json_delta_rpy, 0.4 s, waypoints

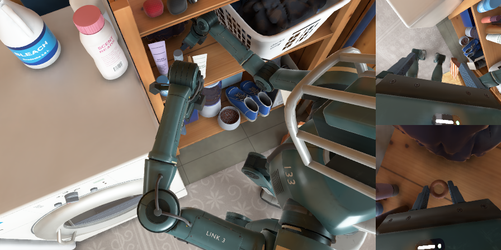R 610 -453 765, 49 -5 -87, -14 -99 -2, 46. L 413 -56 1000, 0 0 -100, 0 -100 0, 110. Camera 228 261 1778, 21 -33 -92, -92 -38 -7

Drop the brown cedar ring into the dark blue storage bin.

{"right": {"position": {"x": 21.7, "y": 14.5, "z": 80.6}, "rotation": {"roll": -0.5, "pitch": -5.8, "yaw": -0.1}, "grip": 0.36}, "left": {"position": {"x": 0.1, "y": 0.0, "z": 0.0}}}
